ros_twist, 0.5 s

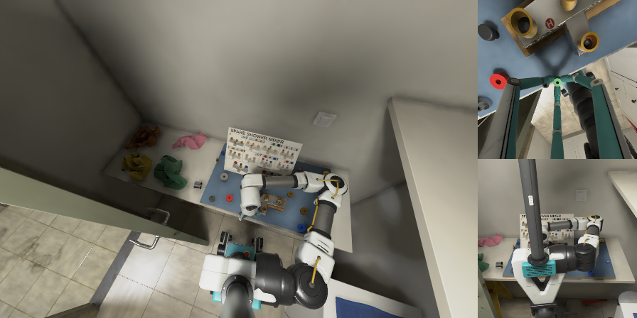R 286 -12 910, 0 0 -100, -92 -40 0, 14, tips 0 -14 199, 12 7 199, -12 7 199. Base. Camera 93 5 1833, 50 8 -86, 15 -99 0

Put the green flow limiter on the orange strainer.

twist: {linear: {x: 0.061, y: -0.153, z: 0.104}, angular: {x: 0.00, y: -0.01, z: -0.56}}
gripper: {position: 0.000}
thumb: {thumb_x: 0.000, thumb_y: 0.000, thumb_z: 0.000}
index: {index_x: 0.000, index_y: 0.000, index_z: 0.000}
middle: {middle_x: 0.000, middle_y: 0.000, middle_z: 0.000}
cmd_vel: {linear: {x: 0.000, y: 0.000}, angular: {z: 0.000}}
